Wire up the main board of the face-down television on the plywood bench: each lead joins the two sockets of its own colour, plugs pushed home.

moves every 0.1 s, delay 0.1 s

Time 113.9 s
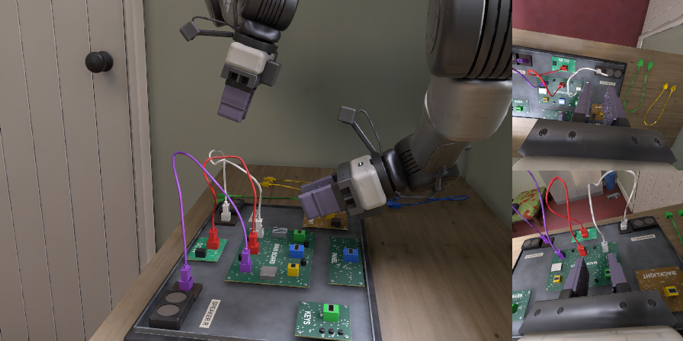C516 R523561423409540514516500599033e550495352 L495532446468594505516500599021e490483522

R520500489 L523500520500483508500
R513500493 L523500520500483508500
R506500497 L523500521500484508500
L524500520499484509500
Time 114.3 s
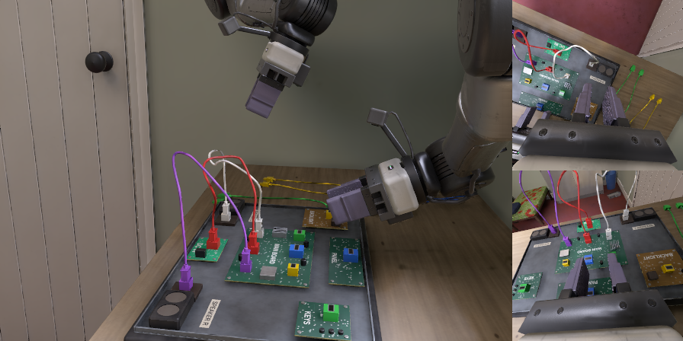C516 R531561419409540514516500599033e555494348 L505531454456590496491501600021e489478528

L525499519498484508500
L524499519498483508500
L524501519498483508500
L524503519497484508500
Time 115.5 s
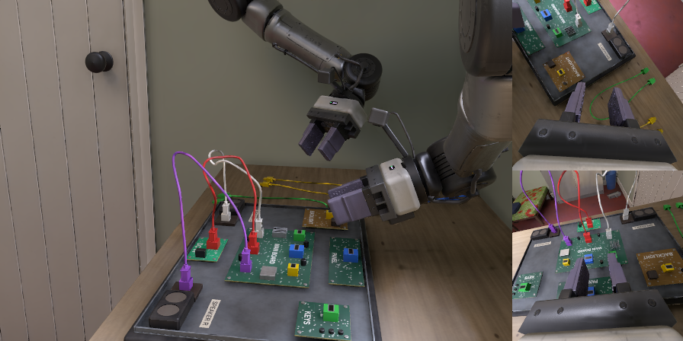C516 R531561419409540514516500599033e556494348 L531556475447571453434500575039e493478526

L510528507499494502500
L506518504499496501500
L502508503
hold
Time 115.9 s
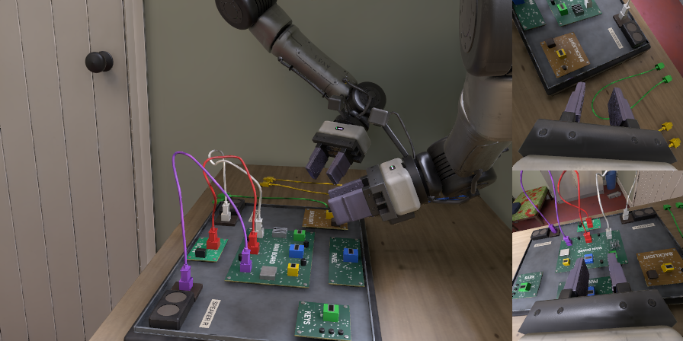C516 R531561419409540514516500599033e556494348 L535567478449568447428500570039e498483519

hold
L500500500
L500501500500500500482
L500503500
L500507499
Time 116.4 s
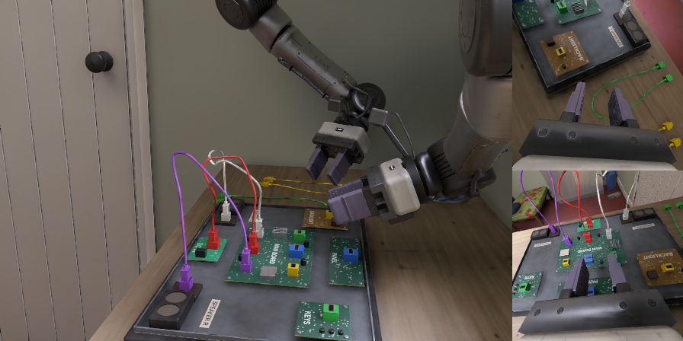C516 R531561419409540514516500599033e556494348 L535567478449568448428500570039e498483518

L500513499500501500500
L500519499
L500522499
L500523500
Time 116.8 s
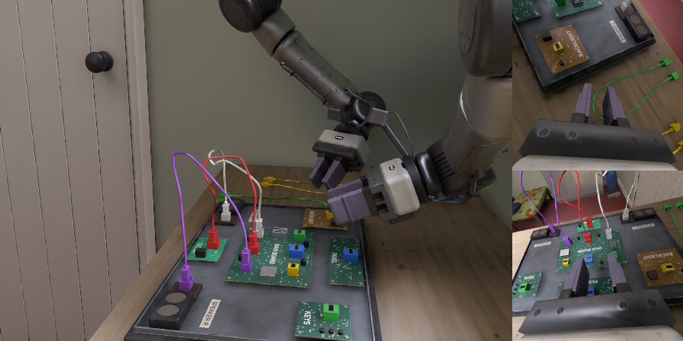C516 R531561419409540514516500599033e556494348 L535572478448568448429500570021e501484514

L501519500
L501514500
L500509500
hold
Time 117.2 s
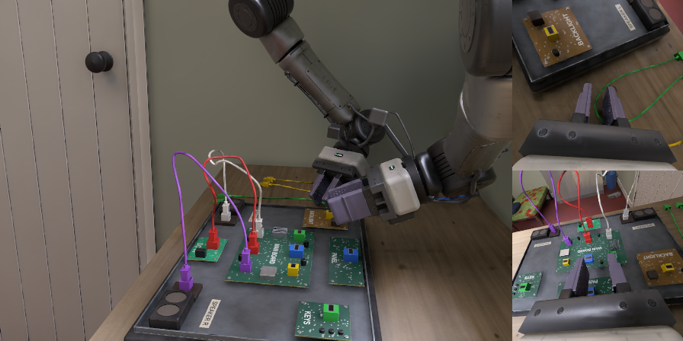C516 R531561419409540514516500599033e556494348 L535580478448568448429500570021e506487506

hold
L500502500501500500479
hold
hold
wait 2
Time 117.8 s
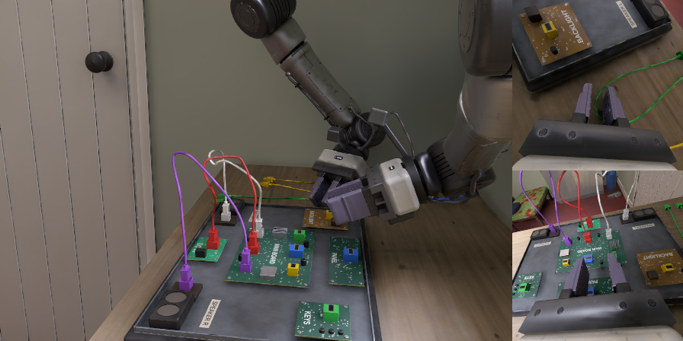C516 R531561419409540514516500599033e556494348 L535581478448568448429500570021e507487505

hold
hold
hold
hold
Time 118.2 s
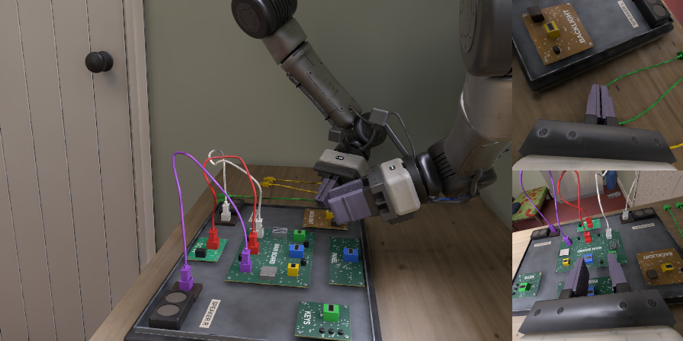C516 R531561419409540514516500599033e556494348 L536581477449568448429500570001e507487505

hold
L497496502
L497489502
L497477501499500501500
L496467501498499501500
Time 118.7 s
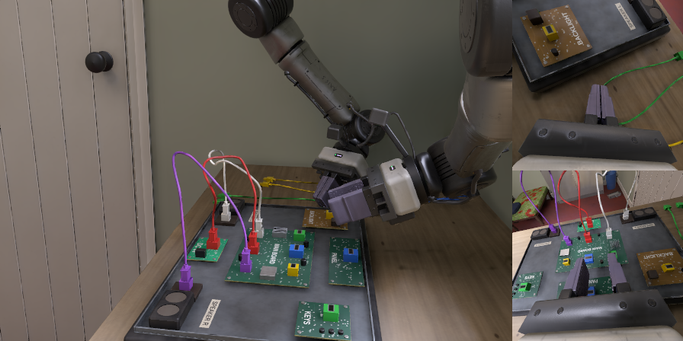C516 R531561419409540514516500599033e556494348 L535579478448568448429499570000e505486508

L492458502497498503500e472490532
L488453503495497504500
L484450503493496505500
L483449503493495506500
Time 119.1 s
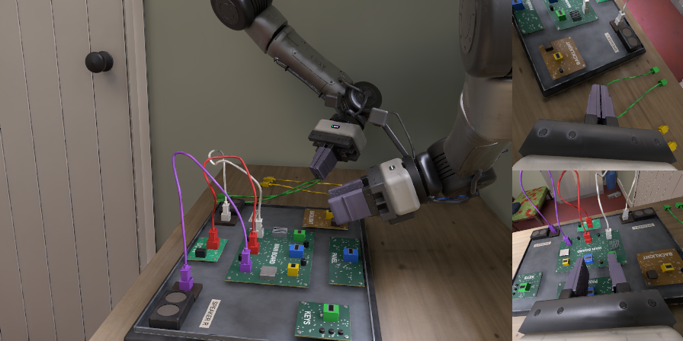C516 R531561419409540514516500599033e556494348 L532563478448564444427500569000e494482521

L483449503493495507500
L483449503492496506500
L483449503492496506500
L482449504492495507500
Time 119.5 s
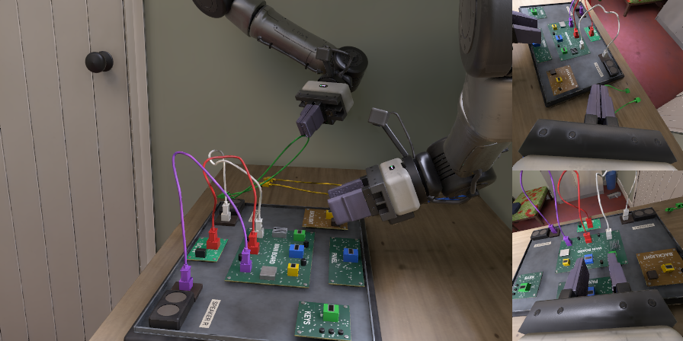C516 R531561419409540514516500599033e556494348 L525541479447554435423501564000e482476532

L483449503492495507500
L484450502492495506500
L487453496493495505500
L490458488494495505500
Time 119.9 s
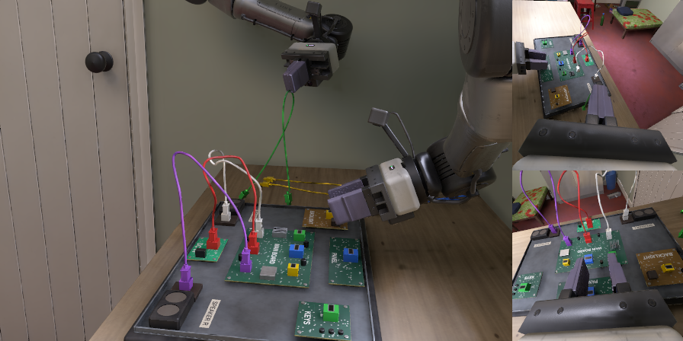C516 R531561419409540514516500599033e556494348 L518520481448543426418500558000e471468539

L497466475495495504500
L502473465496494503500
L506477457496493502500
L508480453497493501500
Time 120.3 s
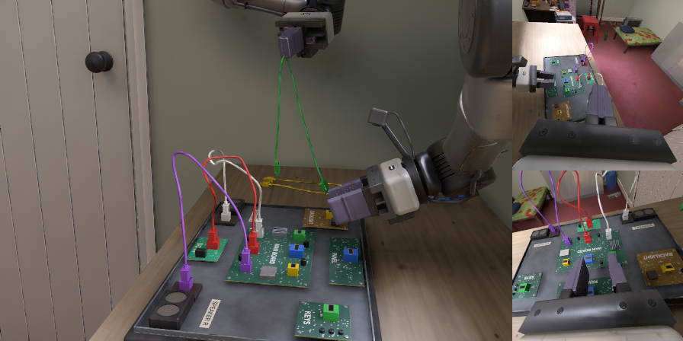C516 R531561419409540514516500599033e556494348 L516505471452535420414500551000e466467540

L508483451498494501500e512514488
L507486450499494501500
L504488450499493500500
L501490450499493500500
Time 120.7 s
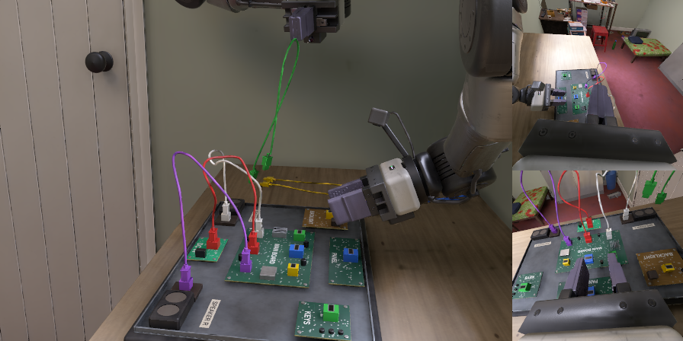C516 R531561419409540514516500599033e556494348 L519498454458532415410500544000e470472535

L500492451500493500500
L500495452500493500500
L499499458500494500500
L499504467500496500500
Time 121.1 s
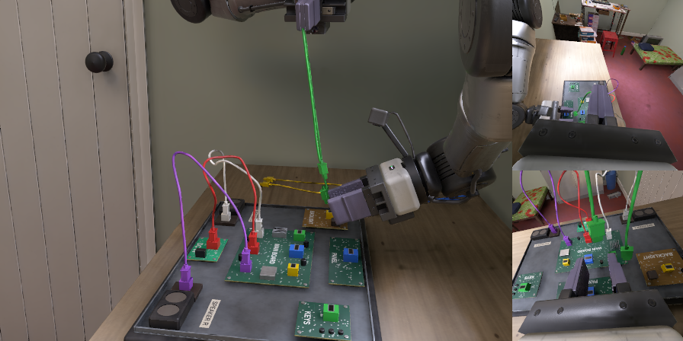C516 R531561419409540514516500599033e556494348 L519494430467532411406500534000e474481526

L499509479500497500500
L500512489
L499512496
L500509499
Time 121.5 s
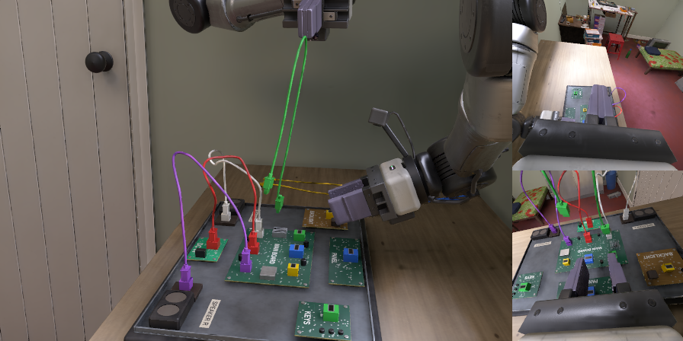C516 R531561419409540514516500599033e556494348 L519497420472531409405500530000e474485519

hold
hold
hold
hold
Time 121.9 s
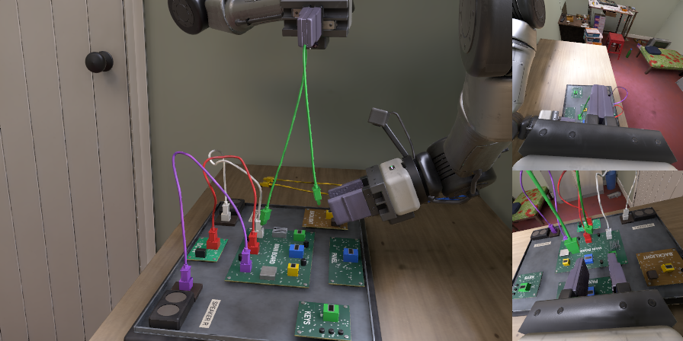C516 R531561419409540514516500599033e556494348 L519500419472531409405500530000e474486519

hold
hold
hold
hold
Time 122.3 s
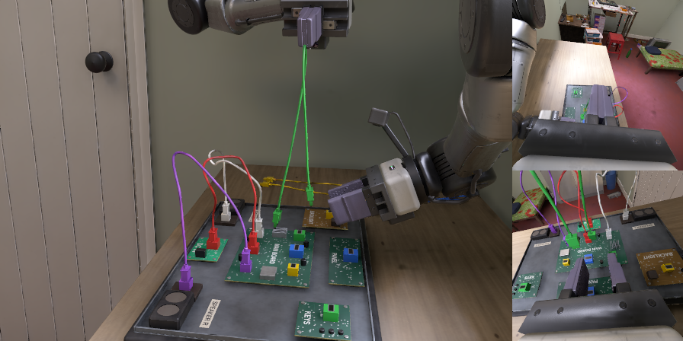C516 R531561419409540514516500599033e556494348 L519500419472532409405500530000e474486519

hold
hold
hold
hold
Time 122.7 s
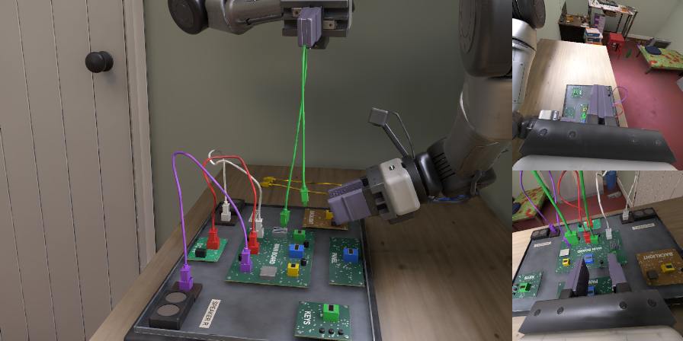C516 R531561419409540514516500599033e556494348 L519500419472532409405500530000e474486519

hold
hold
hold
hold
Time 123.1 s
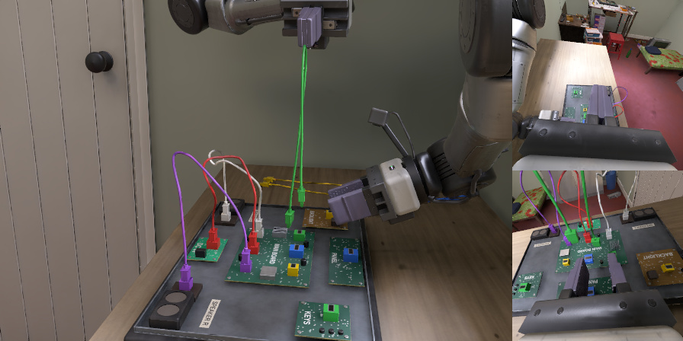C516 R531561419409540514516500599033e556494348 L519500419472532409405500530000e474486519

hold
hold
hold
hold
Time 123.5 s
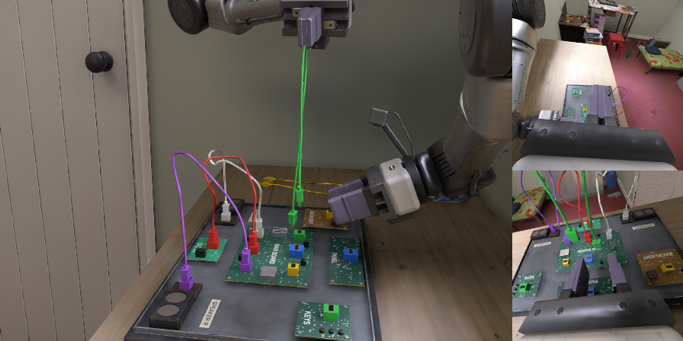C516 R531561419409540514516500599033e556494348 L519500419472532409405500530000e474486519

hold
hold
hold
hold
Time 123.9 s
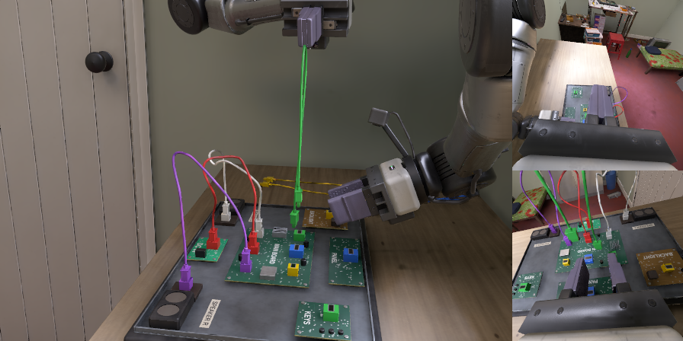C516 R531561419409540514516500599033e556494348 L519500419472532409405500530000e474486519

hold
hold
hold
R497501500501502499500
R493501501502505499500
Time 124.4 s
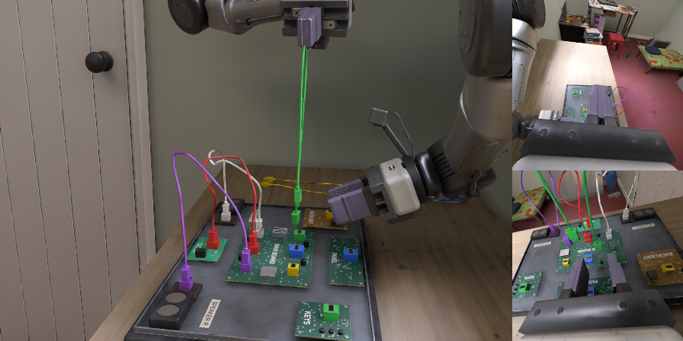C516 R531561419409540514516500599033e556494348 L519500419472532409405500530000e474486519

R485502501504508499500
R480503502505510498500
R477504503505510498500
R476503505504509498500
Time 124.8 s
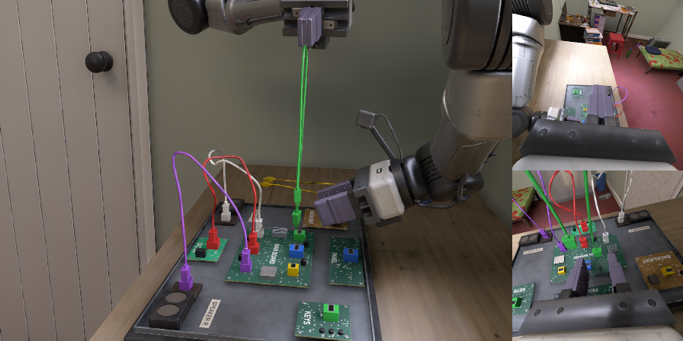C516 R526561419412540526526495596033e549493345 L519500419472532409405500530000e474486519

R479502506503506499500
R484501505501503499500
R490501503
R495500502 L500500500
